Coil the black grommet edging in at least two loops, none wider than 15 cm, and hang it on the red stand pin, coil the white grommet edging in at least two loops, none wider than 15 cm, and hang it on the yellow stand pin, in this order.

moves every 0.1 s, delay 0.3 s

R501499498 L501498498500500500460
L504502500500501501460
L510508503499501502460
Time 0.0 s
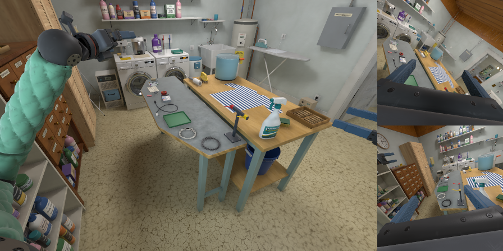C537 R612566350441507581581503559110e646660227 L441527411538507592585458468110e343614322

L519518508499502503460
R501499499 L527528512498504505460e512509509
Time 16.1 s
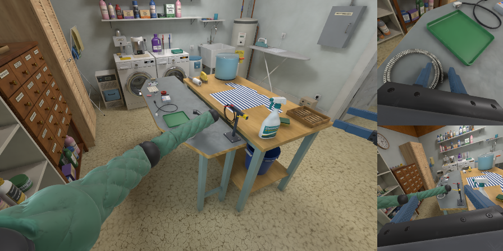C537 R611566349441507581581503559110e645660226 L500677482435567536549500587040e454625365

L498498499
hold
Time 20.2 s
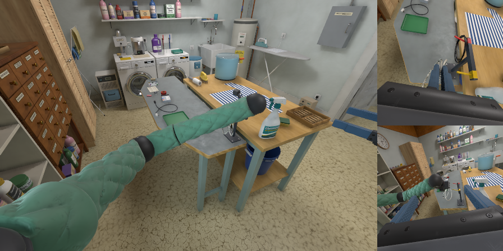C537 R611566349441507581581503559110e644660226 L555619433480568570596499528006e448620369

hold
hold
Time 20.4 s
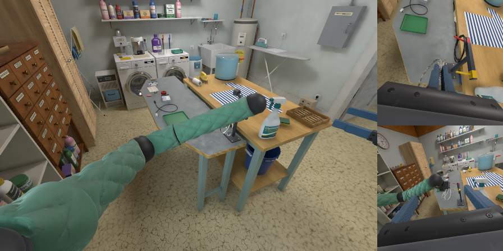C537 R611566349441507581581503559110e645660226 L555619433480568570596500528006e448620369

hold
hold
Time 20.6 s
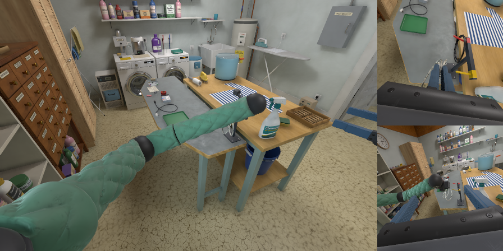C537 R611566349441507581581503559110e645660226 L555619433480568570596500527006e448620369

hold
hold
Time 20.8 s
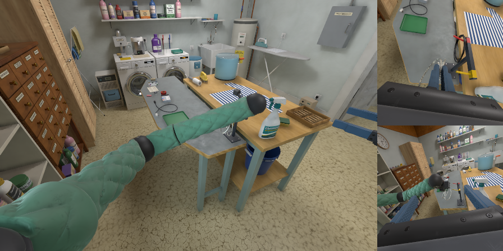C537 R611566349441507581581503559110e645660226 L555619433480568570596500527006e448620369

hold
L500498500
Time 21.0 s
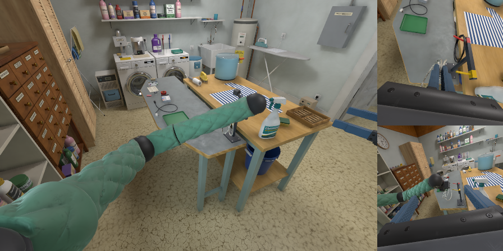C537 R611566349441507581581503559110e645660226 L555619433480568570596500527006e448620369

L505498502
L511498505
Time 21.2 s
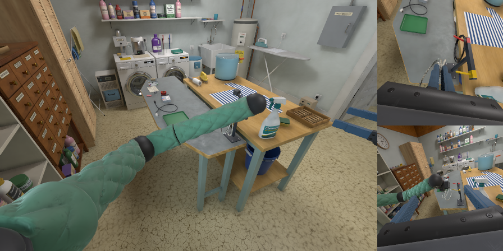C537 R611566349441507581581503559110e645660226 L555619433480568570596500527006e448620369

L519498508
L524499510501501500500
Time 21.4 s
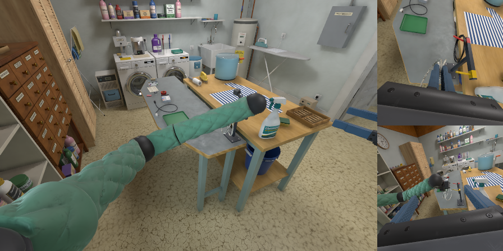C537 R611566349441507581581503559110e645660226 L556619433480569570596500527006e449619369

L528499511
L527501511
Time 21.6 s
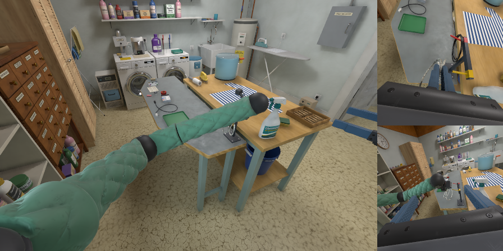C537 R611566349441507581581503559110e645660226 L558619434480569570596500528006e451619369

L522502509
L516504507
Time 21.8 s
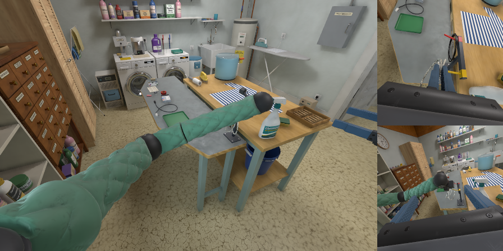C537 R611567349441507581581503559110e645660226 L564619437480568570596500527006e456618369

L509505504
L504506501
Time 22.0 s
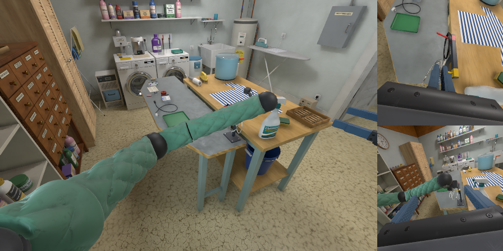C537 R611567349441507581581503559110e644660226 L570620439480568570596500527006e461616369

L501504500
L500502500500501500512
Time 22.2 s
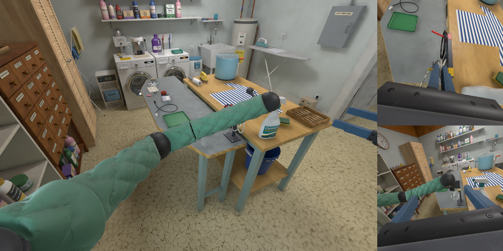C537 R611566349441507581581503559110e644660226 L573621441480568571596500527006e465615369

hold
hold
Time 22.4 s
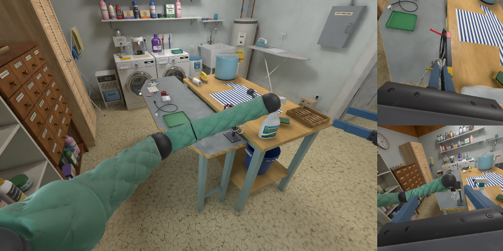C537 R611566349441507581581503559110e644660226 L573622441480568571596500527006e466615368

L499498499
hold
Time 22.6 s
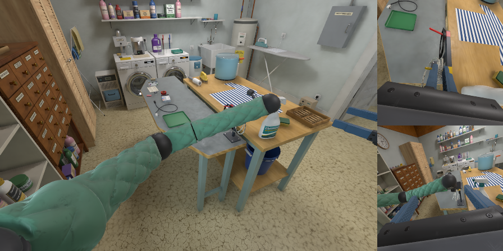C537 R611566349441507581581503559110e644660226 L574623441481568571596500527018e466616368

hold
L499497499
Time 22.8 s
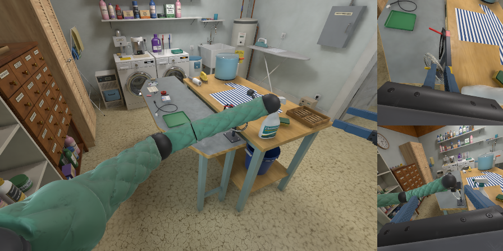C537 R611566349441507581581503559110e644660226 L574623441481568571596500526018e466616368

L498491498
L496483496500500500540
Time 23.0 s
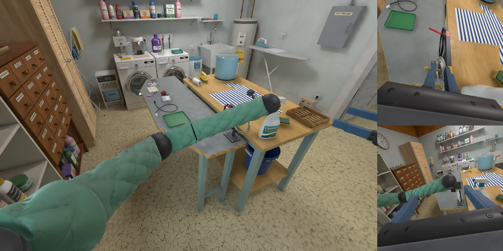C537 R611566349441507581581503559110e644660226 L574623441481568571596500526018e466616368

L489473489500500500540
L482467482500500500540
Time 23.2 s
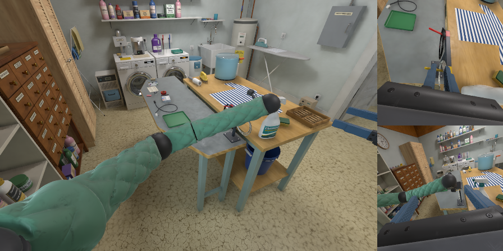C537 R611566349441507581581503559110e644660226 L574622441481568571596500526018e466615368

L474467474500500500539
L469472469
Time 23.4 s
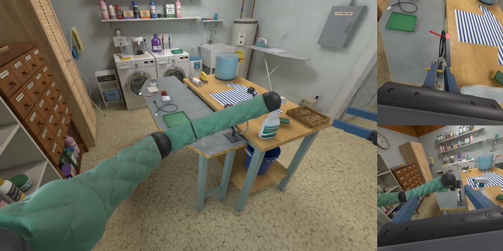C537 R611567349441507581581503559110e644660226 L572617439481568571596500526031e465614369

L469478467
L470482469e473488508
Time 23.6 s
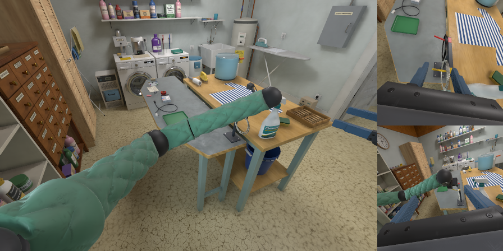C537 R611566349441507581581503559110e644660226 L569612436481568571597500526063e463613370

L475488474e468465517
L479490479e469454519
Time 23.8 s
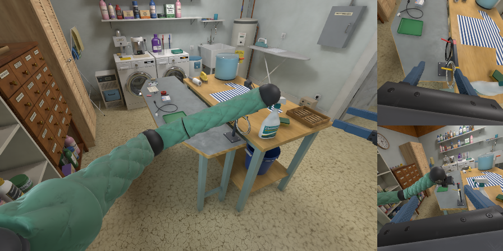C537 R611566349441507581581503559110e645660226 L561605427481568571597500526070e455614371

L484494485e480465513
L489496490e490482506
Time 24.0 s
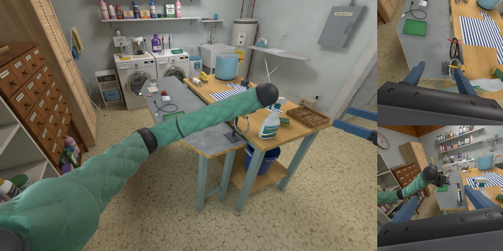C537 R611566349441507581581503559110e645660226 L558603423481568571597500526070e452612372

Le497492503
hold
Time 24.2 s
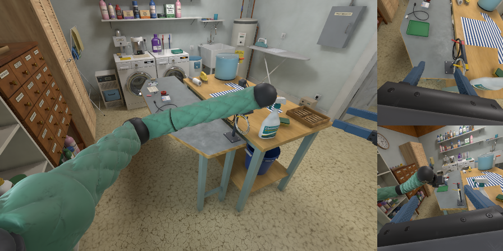C537 R611567349441507581581503559110e645660226 L554602419481567571597500526070e445602376

hold
hold
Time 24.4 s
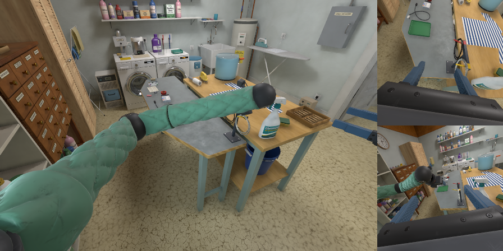C537 R611566349441507581581503559110e645660227 L552601418481568571597500526070e441597378

L498498499
hold
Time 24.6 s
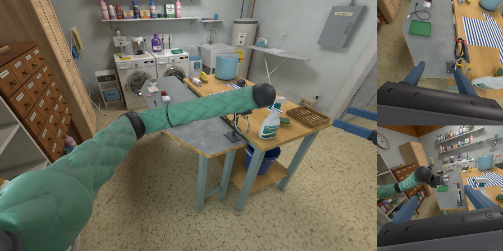C537 R611566349441507581581503559110e645660227 L552602418481568571596500526070e441597378

hold
hold
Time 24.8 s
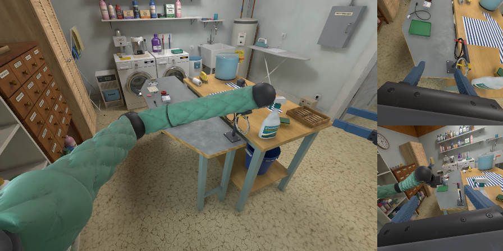C537 R611566349441507581581503559110e645660227 L552602418481568571596500526070e441597378

hold
hold
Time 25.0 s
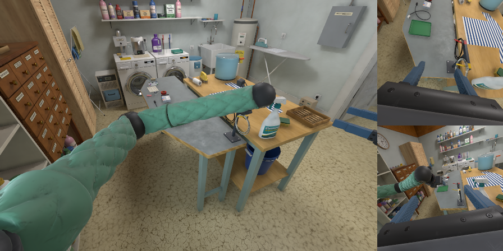C537 R611566349441507581581503559110e645660227 L552601418481568571596500526070e441597378

hold
hold
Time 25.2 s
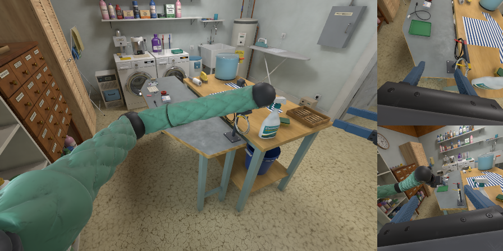C537 R611566349441507581581503559110e645660227 L552601418481568571596500526070e441597378

hold
hold
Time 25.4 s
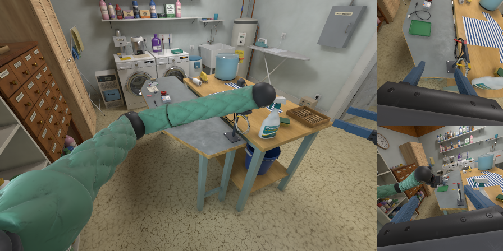C537 R611566349441507581581503559110e645660226 L552601418481568571596500526070e441597378

hold
hold
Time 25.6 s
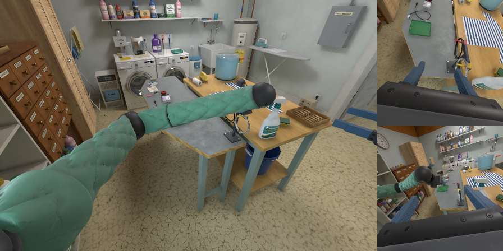C537 R611566349441507581581503559110e645660227 L552601418481568571596500526070e441597378

hold
hold
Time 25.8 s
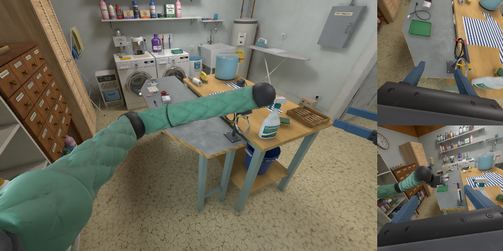C537 R611566349441507581581503559110e645660227 L552601418481568571596500526070e441597378

hold
hold
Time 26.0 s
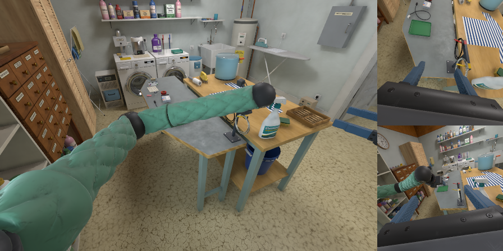C537 R611566349441507581581503559110e645660227 L552601418481568571596500526070e441597378

hold
hold
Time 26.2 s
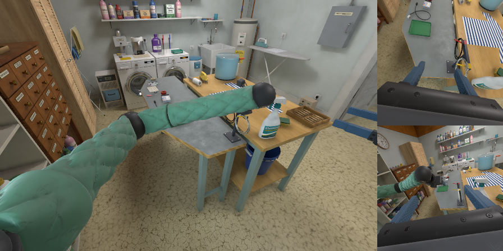C537 R611566349441507581581503559110e645660227 L552601418481568571596500526070e441597378

done
